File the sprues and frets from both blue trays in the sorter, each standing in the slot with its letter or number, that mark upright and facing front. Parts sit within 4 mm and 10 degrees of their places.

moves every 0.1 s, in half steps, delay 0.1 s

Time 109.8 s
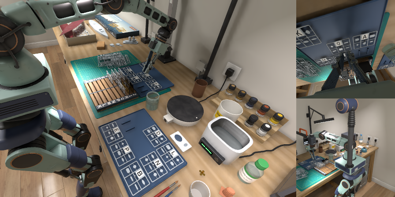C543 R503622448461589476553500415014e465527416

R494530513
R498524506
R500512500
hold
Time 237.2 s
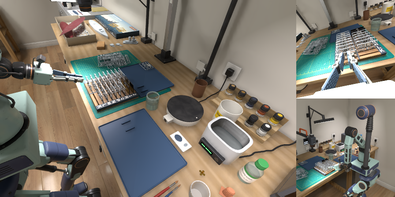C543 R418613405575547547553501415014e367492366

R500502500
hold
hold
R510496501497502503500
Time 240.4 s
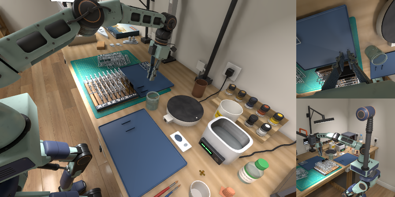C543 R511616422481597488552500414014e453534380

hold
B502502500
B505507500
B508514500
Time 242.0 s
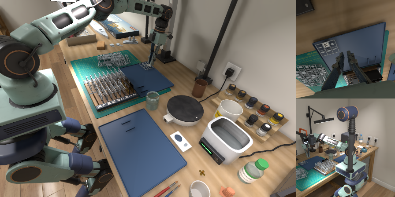C543 R512616466481597488552500414014e454534422

B505508500
hold
hold
R494506510
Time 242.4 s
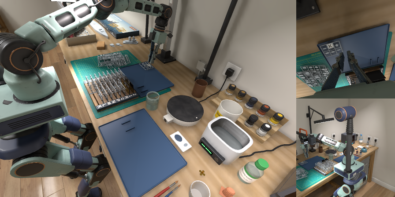C543 R512616469481597488552500414014e454534427

R485516524
R472532545
R466540555500498500500
R468542549
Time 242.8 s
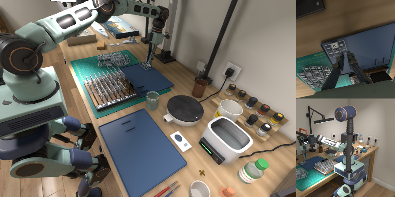C543 R506622477481597488552499415014e454541429

R478534534
R490528518
R496524507
R500514503
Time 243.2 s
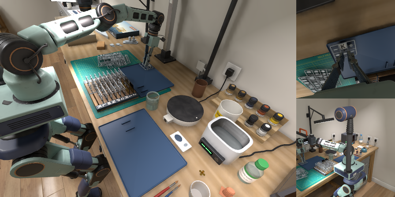C543 R503628482481597487552499415014e454547430

hold
hold
R500500500502500501486
hold
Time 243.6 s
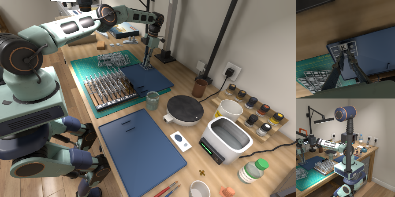C543 R503629482481597488552500415014e454548430

R501500498500500500500
hold
hold
hold
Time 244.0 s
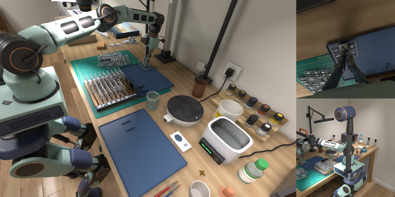C543 R503629482481597488552500415003e454548430

hold
hold
R500482500
R501462498
R510438482
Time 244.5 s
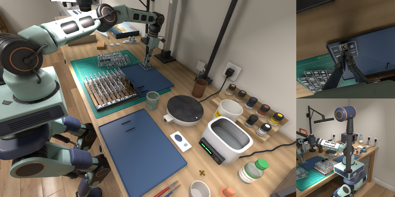C543 R504626482481597488552500415003e454545430

R520422464
R528414453
R530420450
R525440458
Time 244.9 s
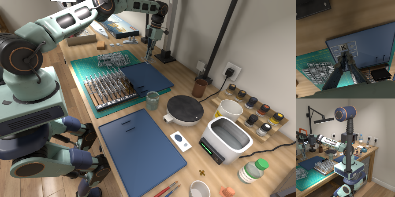C543 R508610475481598489552501415003e454532426

R515462473
R508484488
hold
hold
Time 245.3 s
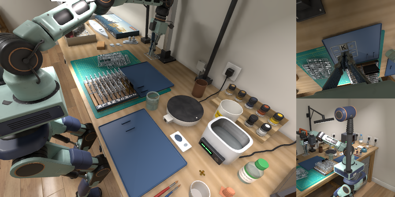C543 R511602470481597488552500415003e455529425

hold
hold
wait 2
B498497500
B495492500
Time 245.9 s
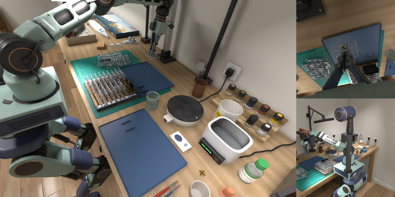C543 R511603469481597488552500415003e455529424

B492486500
B490482500
B488478500
B486474500
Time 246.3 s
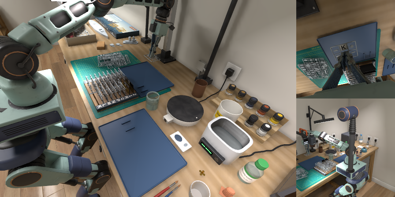C543 R512602461481597488552500415003e455529416

B484471500
B482469500
B481467500
B480465500
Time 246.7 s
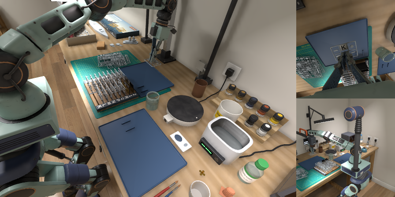C543 R512602447481597488552500415003e456529404

B479463500
B479462499
B479463499
B479463500
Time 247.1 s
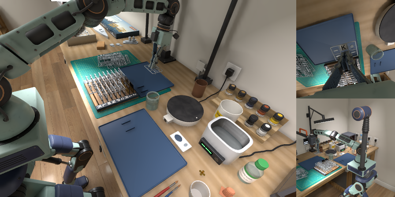C543 R513602429481597488552500415003e456529386

B479464500
B481466500
B482468500
B484471500
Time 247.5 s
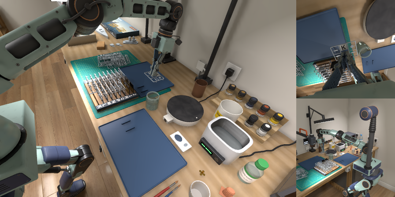C543 R513602411481597488552500415003e456529368

B485474500
B487478500
B489482500
B492486500
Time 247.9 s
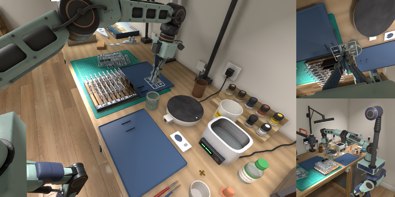C543 R513602398481597488552500415003e457529354

B495490500
B497494500
hold
hold
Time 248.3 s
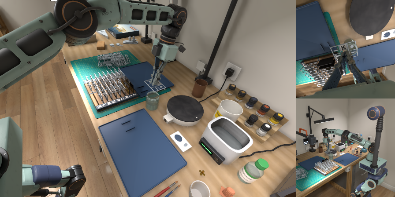C543 R514602394481597488552500415003e457529349

hold
hold
hold
R492500501504500495500
R480500499509500492500
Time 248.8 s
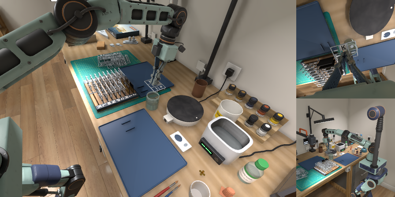C543 R513602394481597488552500415003e457529349

R466496494515500486500
R457496492516502482500
R444498491520502477500
R435500489524500476500
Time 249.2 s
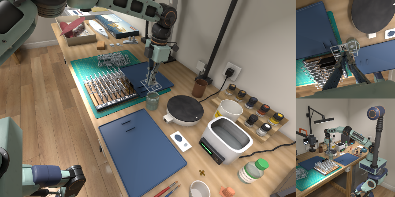C543 R505602393492600500552504415003e436504348

R428502486526500475500
R428502486525502474500
R430504487523502473500
R428504488523502473500
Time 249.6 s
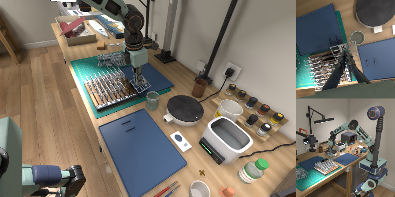C543 R492602391510598518553510416003e421489338

R431504488522504471500
R431506488522504469500
R431506491517504467500
R433504492516506466500
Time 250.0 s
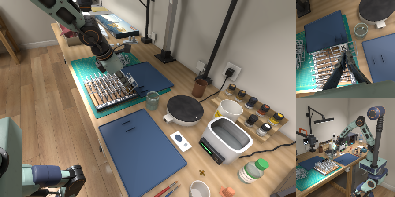C543 R474603388535587535554512417003e406476322

R433506492516506466500e451498495
R433506492516506466500e452508509
R436504492514506465500
R433504495514504465500
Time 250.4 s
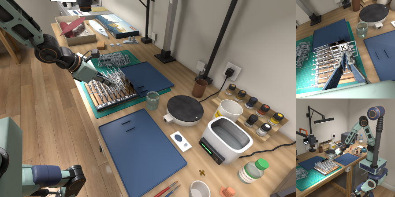C543 R461604387554573542553509416003e398477322

R433506495516504463500
R434510494516502463500
R436514495516502463500
R440520496516502466500
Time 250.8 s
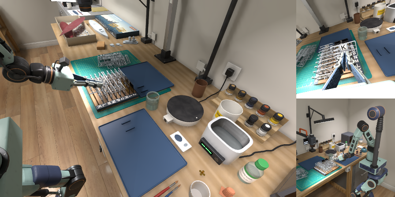C543 R445606385574547548553503415003e373491335

R450528497513500469500
R467530498511500475500
R484532500509500484500
R496534502504500493500
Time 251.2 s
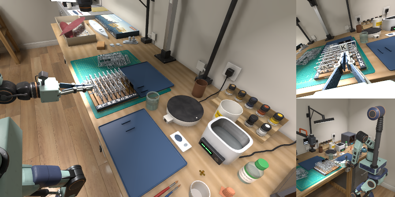C543 R435612384582525551553500415003e357511344

R502528501
R502514501500500500500
R502504501
hold
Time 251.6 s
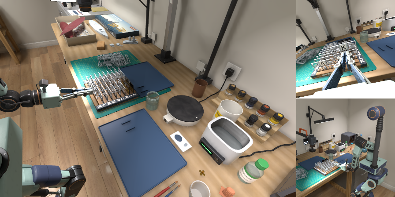C543 R435616385583522551553500415003e355515346

hold
R500508500502500501500
R500516500502500504500
R499518502503500505500
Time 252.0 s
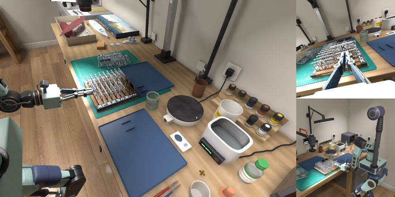C543 R436618385583523551553501415003e355516346

R500520500
R498520499505500504500
R498520499505498504500
R501518498503500503500
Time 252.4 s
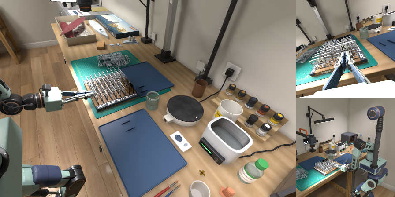C543 R435622385582524552553505415003e355520348

R501514498502500501500
R501510498e492512501
R503508497
R500510500495500496500
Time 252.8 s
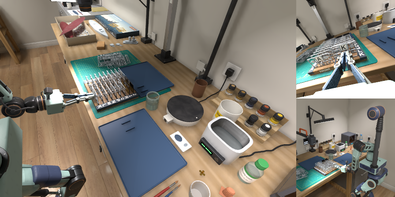C543 R436625384582524553553506415003e353524349

R499514502491500495500
R497516503491500495500
R497514503494500498500
R499508502
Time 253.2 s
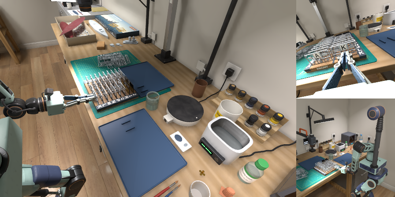C543 R435628384583524551553500415003e353526350

R500502500498500499500
hold
hold
R500502500500500500510
